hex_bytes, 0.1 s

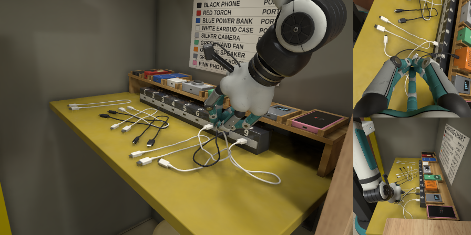R 104 175 493, -29 77 57, 96 21 21, 8, tips 0 -12 146, 9 -3 146, 6 10 146, -7 10 146, -12 -4 146. Base. Camera 300, 2 34 94, 100 -5 0

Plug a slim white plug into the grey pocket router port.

8098477F978482D8ACFFF800800800800800800800800800800800800800800800800800800
